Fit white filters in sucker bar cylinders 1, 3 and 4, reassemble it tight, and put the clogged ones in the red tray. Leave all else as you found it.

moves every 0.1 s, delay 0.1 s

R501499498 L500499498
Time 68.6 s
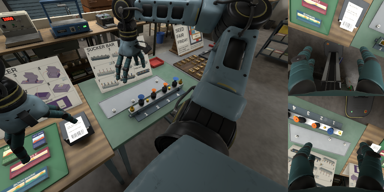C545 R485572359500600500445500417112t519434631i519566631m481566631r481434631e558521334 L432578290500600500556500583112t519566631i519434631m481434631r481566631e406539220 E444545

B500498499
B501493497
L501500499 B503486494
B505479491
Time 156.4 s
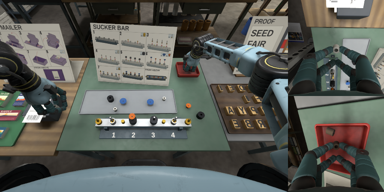C557 R566633389502595530500530404012t519487631i519515631m481508629r481493629e583557302 L420599302500600500500500600011t519514630i519487630m481493628r481505628e372548242 E500557

Ri502494498
Rt500502499i501497499 L504499498
Rt500500501i500499500 L510499498
R500495499t500498500i500502500m500502500r500498500 L523499497
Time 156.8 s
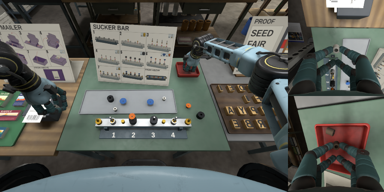C557 R566633389502595530500530405012t519487631i519515631m481508629r481493629e583557302 L420599302500600500500500600011t519514630i519487630m481493628r481505628e372548242 E500557

R500489499t500496500i500504500m500505500r500495500 L538500495
R501478498t500492499i500509500m500511501r500489501 L552500494
R501464496i500507500m500511502r500488502 L562500492e514505556
R501451489499500500500t500495500i500503500 L567500492e521506563
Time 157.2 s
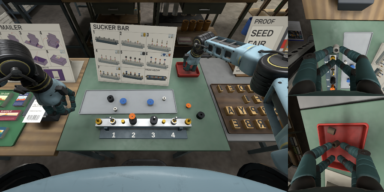C557 R566628389502595530500530405024t519481631i519521631m481514630r481486630e585553301 L433599301500600500500500600011t519514630i519487630m481493628r481505628e374551256 E500557

R500441477497500500500m500505501r500494501e524463488 L569501491
R498442461496500501500 L568507491
R494450445494500501500m500502500 L565514491
R487465433492500501500 L554518492
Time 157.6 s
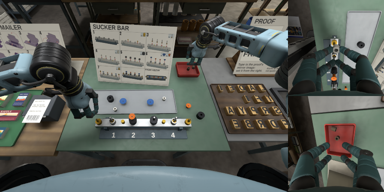C557 R565612383502596529500529404029t519478631i519522631m481520631r481479631e592544297 L453600299499600500500500600011t519514630i519487630m481493628r481505628e381552273 E500557

R479479427490500501500m500501500r500499500 L538515495
R469492427489500501500 L523510497
R458503430488500501500e507493492 L512506498
R448516437488500501500e493496505 L506504498
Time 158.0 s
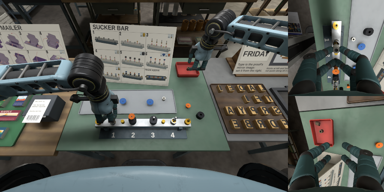C557 R559603360501598521500521402028t519478631i519522631m481522631r481478631e603537288 L467605297500600500500500600011t519514630i519487630m481493628r481505628e392556286 E500557

R439530445488500501500
R435541455489500501500
R433546464490499501500
R439544473492499501500
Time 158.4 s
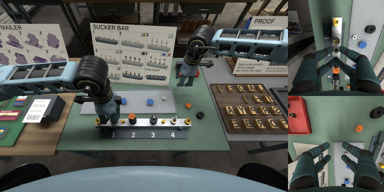C557 R538613340501600507500507400028t519478631i519522631m481522631r481478631e596538294 L469606297500600500500500600011t519514630i519487630m481493628r481505628e394556288 E500557

R449538481494500501500
R464530487 L500499499
R479521493498500501500
R490512496
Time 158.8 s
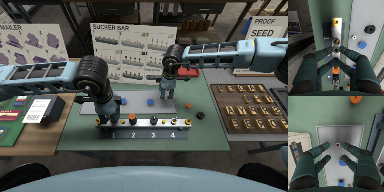C557 R523626334501600500500500400028t519478631i519522631m481522631r481478631e585544301 L469606297500600500500500600011t519514630i519487630m481493628r481505628e394556287 E500557

R497506498
hold
hold
hold
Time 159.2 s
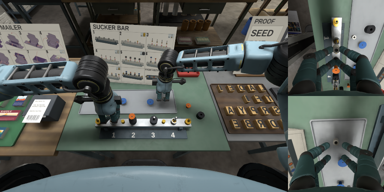C557 R521628333500600500500500400028t519478631i519522631m481522631r481478631e584545301 L469606297500600500500500600011t519514630i519487630m481493628r481505628e394556287 E500557

R500499499
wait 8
R500503499
R500506499 L500501499
R500511499 L500502499
R500513499t500506500i500494500m500494500r500506500 L500503499
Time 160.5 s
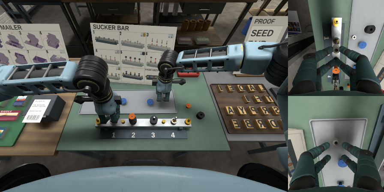C557 R521629333500600500500500400028t519478631i519522631m481522631r481478631e584545301 L469606297500600500500500600011t519514630i519487630m481493628r481505628e394556287 E500557

R500512499t500501500i500497500m500498500r500502500 L501504500
R500508498t500505499i500492498m500492498r500508498 L501505499
R500504498t500505500i500495500m500495500r500505500 L501508499
Rt500504500 L500511499
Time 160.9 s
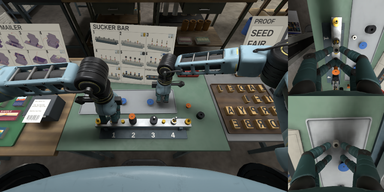C557 R521633333500600500500500400022t519481631i519518631m481518631r481482631e583547302 L469607297500600500500500600011t519514630i519487630m481493628r481505628e394557287 E500557

R500500499t500504501i500497501m500497501r500503501 L500516499
Rt500501500i500499500m500499500r500501500 L500520499
Rt500505498i500492497m500494497r500506497 L500520499
R500499499t500508496i500486494m500488495r500512495 L500519499
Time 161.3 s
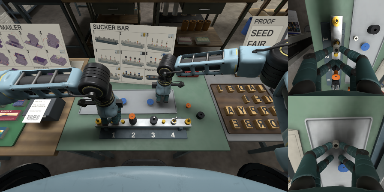C557 R521633333500600500500500400014t519485631i519515631m481514631r481486631e583547302 L469612297500600500500500600011t519514630i519487630m481493628r481505628e394559287 E500557

R500494499t500509496i500484493m500487494r500513494 L500516499
R500487499t500510496i500484493m500489495r500511495 L500512499
R501473499m500493497r500507497 L500508498
R501461497r500507497e506480496 L500505499
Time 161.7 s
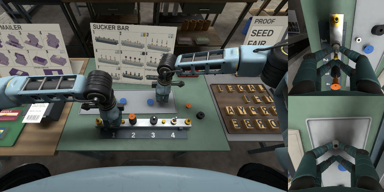C557 R520632333500600500500500400011t519486630i519513630m481506627r481494627e584547301 L469618297500600499500501600011t519514630i519487630m481493628r481505628e394562286 E500557

R502449490e509472493
R503444481e515472489
R506447467e520474485
R508455454e524478482
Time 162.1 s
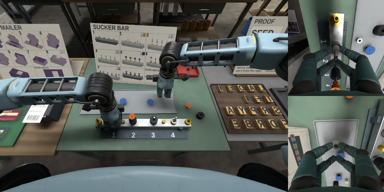C557 R521617331500600500500500400011t519486630i519513630m481506628r481494628e587539299 L469620297500600500500500600011t519514630i519487630m481493628r481505628e394562286 E500557

R510470444e525483481
R511482440e523489482
R511493441e521494484
R510498446e516497487 L500500499
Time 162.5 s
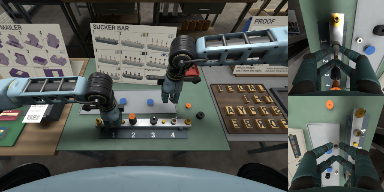C557 R524605315500600501500501400011t519486630i519513630m481506628r481494628e596532293 L469620297500600500500500600011t519514630i519487630m481493628r481505628e393562286 E500557

R508502459 Li501514494
R505504473
R503504484
R501503490
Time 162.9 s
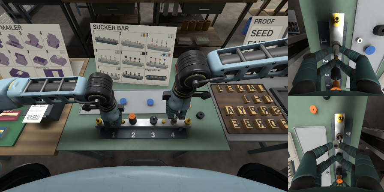C557 R527605300500600501500501400011t519486630i519513630m481506628r481494628e600531289 L469620297500600500500500600011t519514630i519487630m481493628r481505628e393563286 E500557

hold
hold
hold
hold
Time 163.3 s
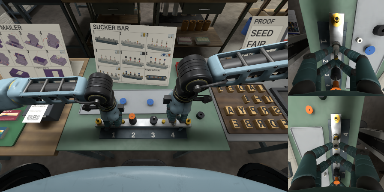C557 R527606298500600500500500400011t519486630i519513630m481506628r481494628e601532289 L469620297500600500500500600011t519514630i519487630m481493628r481505628e393563286 E500557

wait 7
Li501514494
Li501514494
R500500499 Li501514494
Li501514494
Li501514494
Li501514494
Lt499490497i501514494
Li501514494
Li501514494
R499500499 Lt500495498i501507497m500505498r500496498
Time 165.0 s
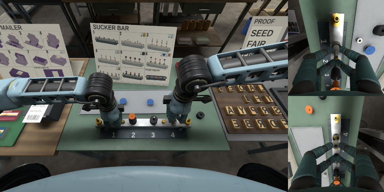C557 R527606298500600500500500400011t519486630i519513630m481506628r481494628e600532289 L469620297500600500500500600011t519514631i519487630m481493628r481505628e394562286 E500557

R499500498 L500500499t501500500i500501500m500499500r500499500
R499501498 L500496499t500502500i500498500m500498500r500502500
R500502498 L500489499t500504500i500496500m500496500r500504500
R500503499 L500478499t500507500i500493500m500491501r500512501
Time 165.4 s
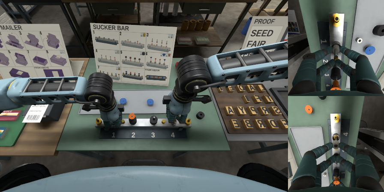C557 R527606298500600500500500400011t519486630i519513630m481506628r481494628e600532289 L469620297500600500500500600014t519515631i519485631m481491629r481506629e393562286 E500557

R500504499 L500467499t500508500i500493500m500490502r500513502
R500507499 L500465500m500489502r500513502
R500510499 L499471502500498500500t500502500m500492501
R500514499t500509497i500483493m500493497 L495482510500494500500r500505501
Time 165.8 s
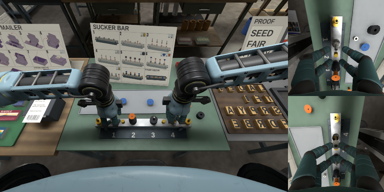C557 R527608298500600500500500400011t519486630i519513630m481506628r481494628e600533290 L469609298500600500500500600030t519524631i519478631m481481630r481519630e393558287 E500557

R500518499 L490492522500489500500
R500520499 L484504536500481500500m500498500r500502500
R500519499 L479516549500473500500
R500517499 L476529558500467500500r500501500
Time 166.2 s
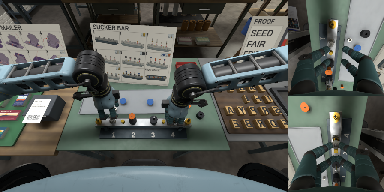C557 R527614298500600500500500400011t519486630i519513630m481506628r481494628e599536292 L465607306501600500485500599030t519523631i519477631m481477631r481523631e391558285 E500557

R501513499 L474540561500464501500
R501510498 L475543557501467501500e505510503
R500507499 L478540547502473501500e507511504
L484532534502481501500e505508503
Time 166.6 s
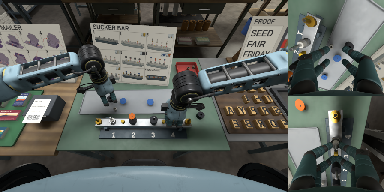C557 R527619297500600500500500400011t519486630i519513630m481506628r481494628e599538292 L457620326500600498448502586030t519523631i519477631m481476631r481523631e393561286 E500557

L490522519502489500500
L496513509
hold
hold
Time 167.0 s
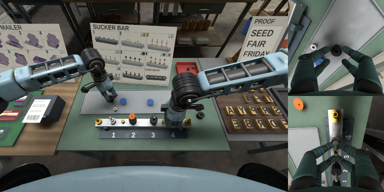C557 R527619298500600500500500400011t519486630i519513630m481506628r481494628e598538292 L454627333500600499438501578030t519523631i519477631m481476631r481523631e394563286 E500557

L500501499
hold
hold
hold
